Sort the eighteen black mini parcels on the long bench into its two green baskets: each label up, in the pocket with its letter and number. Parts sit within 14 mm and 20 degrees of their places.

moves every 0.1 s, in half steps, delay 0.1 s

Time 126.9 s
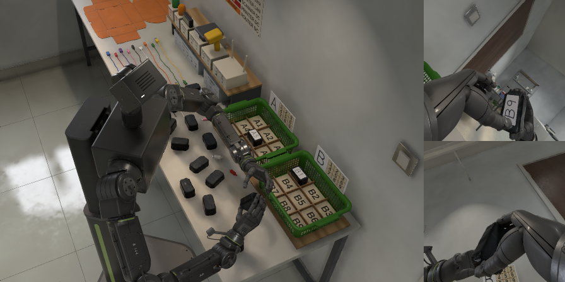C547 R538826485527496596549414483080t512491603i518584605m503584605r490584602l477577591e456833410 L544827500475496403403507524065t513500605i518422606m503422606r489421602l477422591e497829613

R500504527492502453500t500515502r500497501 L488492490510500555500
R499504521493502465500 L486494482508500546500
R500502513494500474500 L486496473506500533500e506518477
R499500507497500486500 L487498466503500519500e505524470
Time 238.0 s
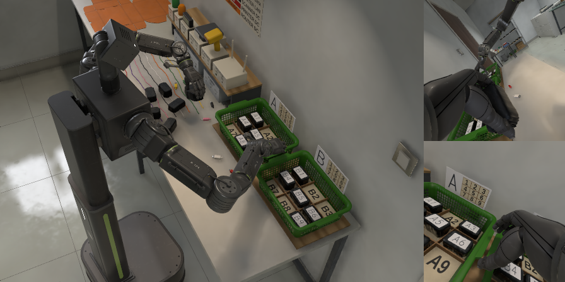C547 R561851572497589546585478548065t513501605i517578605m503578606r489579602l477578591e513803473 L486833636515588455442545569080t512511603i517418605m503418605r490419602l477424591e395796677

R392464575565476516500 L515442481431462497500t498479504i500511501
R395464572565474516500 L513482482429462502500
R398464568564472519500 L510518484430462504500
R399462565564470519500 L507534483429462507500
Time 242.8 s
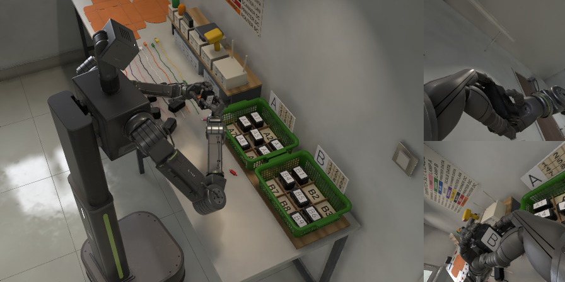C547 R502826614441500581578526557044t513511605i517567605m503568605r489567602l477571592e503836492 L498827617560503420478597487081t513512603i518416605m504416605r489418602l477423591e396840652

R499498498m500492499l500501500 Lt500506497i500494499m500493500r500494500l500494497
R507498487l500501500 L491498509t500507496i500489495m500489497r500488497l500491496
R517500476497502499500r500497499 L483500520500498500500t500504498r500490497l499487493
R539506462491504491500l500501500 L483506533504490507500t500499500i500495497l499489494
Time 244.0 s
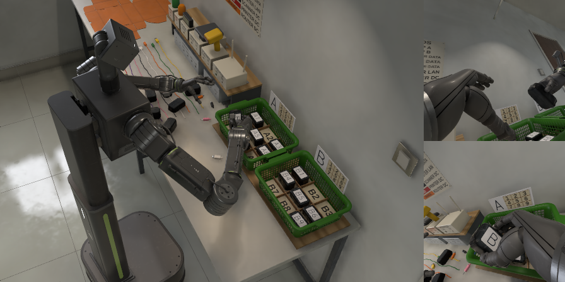C547 R537838591459550576590510542043t513511605i517567605m503567606r490567602l477574592e512809475 L499838638579539453448583482081t513513602i518410604m504409604r489408601l477411584e379834657

R615534417460508462500 L509538583520458553500t500494502i500503501m500502501
R616534414460506462500 L510536589519460555500t500489503i499506502m500503501
R615532412460504462500 L507536593520464557500t500485503i499508503m500504501
R614528410459504465500 L496540603519468560500t500505499i500496499m500498500
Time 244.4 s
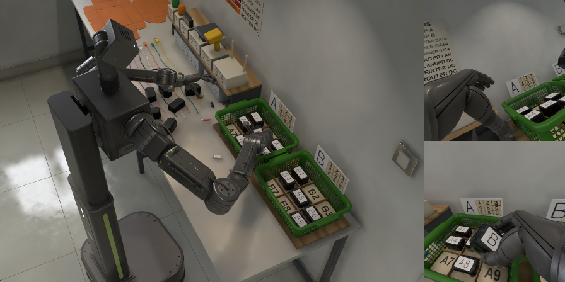C547 R558845576477575562593498537043t513511605i517567605m503567606r490567602l477574592e513803473 L501846654570568478429565474079t513504604i518415605m504411605r489408601l477411584e380824665

R613524409459504465500 L482544610518474562500
R612520407458504465500 L465548617515482564500
R609520406458502465500 L454548616514488562500m500499499
R607518407459502467500 L445548611509494558500
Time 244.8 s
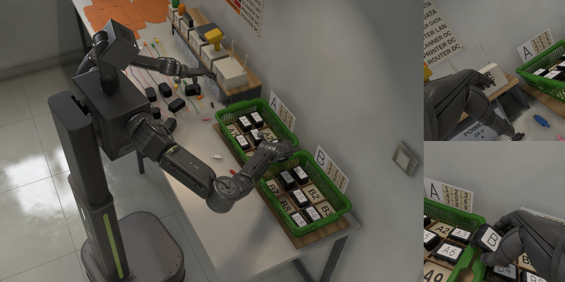C547 R580850559495591542592487537043t513511605i517567605m503567606r490567602l477574592e514802474 L497855674542591495413538468081t513511603i518410604m504409605r489408601l477411584e385808674

R605516411459502469500e513498520 L443546603508498554500
R592512421463502472500 L446540588506500546500
R578510433468500476500 L454534573504502538500
R560508449475500481500 L465526554503502528500
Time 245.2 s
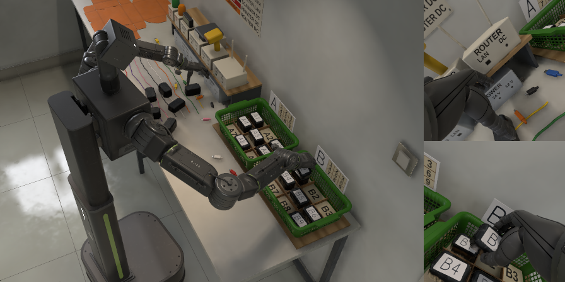C547 R598853543512597520589480540043t513511605i517567605m503567606r490567602l477574592e516802477 L487864692512599500406511468081t513512602i518409604m504409604r489408601l477411584e389800676

R542504463482500487500 L473518539501500520500
R521502480 L483508520501500511500
R507500492495500496500 L491502509
hold
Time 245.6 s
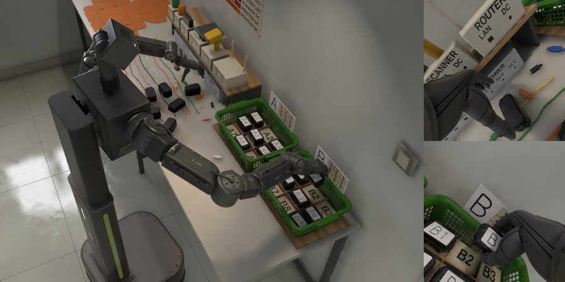C547 R606854537519598510588478543043t513511605i517567605m503567606r490567602l477574592e517802479 L482867698500600500405500469081t513512602i518409604m504409604r489408601l477411584e390800676

hold
hold
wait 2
R496498502
hold
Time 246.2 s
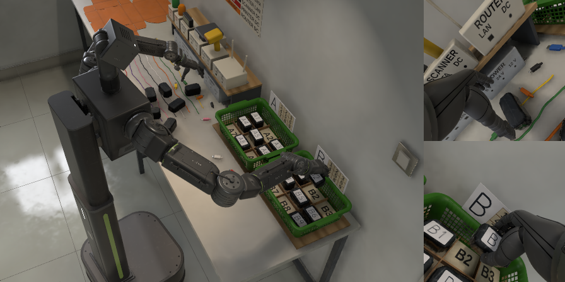C547 R606854537520598510588478543043t513511605i517567605m503567606r490567602l477574592e517802479 L482867698500600500405500469081t513512602i518409604m504409604r489408601l477411584e390800676

hold
hold
R499512503 L497516499
R502530504500498500500 L499536498500498500500
R505556504499496503500 L498562496
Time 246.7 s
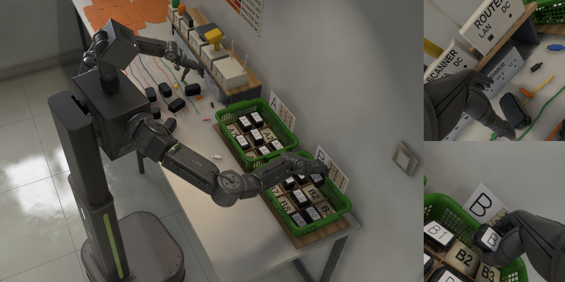C547 R606855537520597510588478543043t513511605i517567605m503567606r490567602l477574592e517803480 L482869698500600500405500469081t513512602i518409604m504409604r489408601l477411584e391801676

R507576505498496505500 L498578496
R506590508498496505500 L499576498
R505590504499496503500 L499560498t500497501i500504501m500502501r500502501l500501501
R501576502 L497538499t500492502i500509502m500508501r500508501l500505503
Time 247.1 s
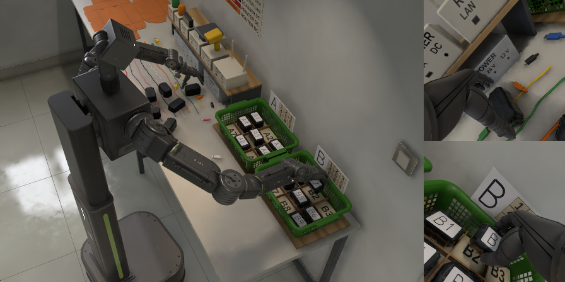C547 R608869538516598510587481545043t513511605i517567605m503567606r490567602l477574592e519810488 L482881698500600500405500468081t513512603i518409604m504409604r489408601l477411584e394807674

R497556499t501514498i500492499m501494499r499498500 Lt500489502i500511501m500511501r500511501l500508505
R497532499t500505500i500497500m500498500r500499500 L497506499i500506501m500512500r500512500l500508504
R497516499t500499500i500501500m500501500r500501500 Lt500498500i500499500m500512500r500512500
Rt500499500i500502500m500502500r501502500l500501500 Lt500493501i500503501m499500500r500504500l500505502
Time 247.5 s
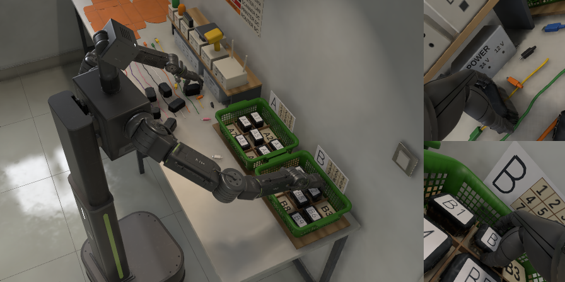C547 R608879538516598510587481546045t513510605i517567606m503567606r489567602l477574592e518814492 L482885698500600500405500468075t513506604i518418605m504419605r489420602l477419589e395808674

R498498501t500499500i500502500m500502500r500503500l500502499 L497498499t500484502i500507501m500500501r500501500
R496482500t500498500i500502500m500502500r500503500l500503499 L496486497t499476502i500511501m500501500r500501500
R493462499t500497500i500503500m500503500r500503500l500503499 L497470499t499476502m500504500
R488432495m500503500l500501500 L499448498i499511501m500506500
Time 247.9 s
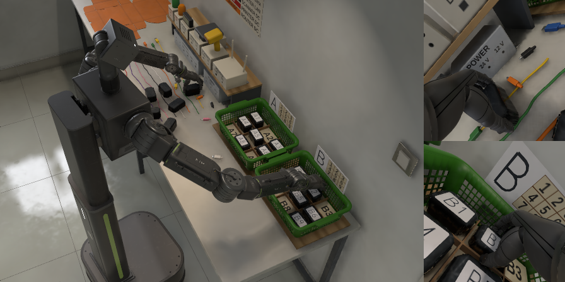C547 R608878538517598510587481546049t513508605i518570606m503570606r490571602l477577591e518813490 L482884698500600500405500468073t513504604i518418605m503418605r489420602l477422591e394807674

R480408497503500501500t500499500 L499436498t500479501i499512501r501504501
R460392514513498503500l500498501e491446439 L496436497
R435388535522496504500t500501500l500497501 L498446496
R411396559534494505500l499500500 L502460490495498496500
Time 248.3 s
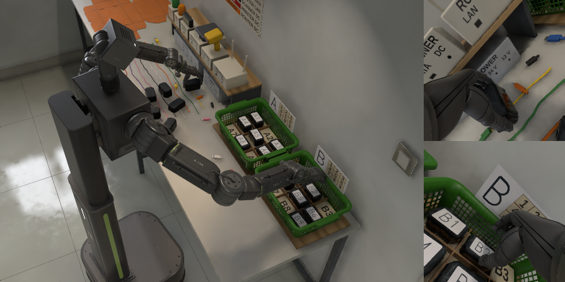C547 R604862540516598514587479545053t513506605i518572606m503572606r490572602l477576591e517804480 L482874698500600500405500468073t513503604i518418605m503418605r489420602l477422591e391803676

R397406575541492506500t500497500i500504500m500503500r500504500l500502499 L508464480493496490500r501503500
R390418583548490507500t500493500i500507500m500506500r500507500l500505498 L515458463489494483500
R385426588551488508500 L520446447484492477500e481488503
R379438589555486510500 L526432428478492471500e479490502
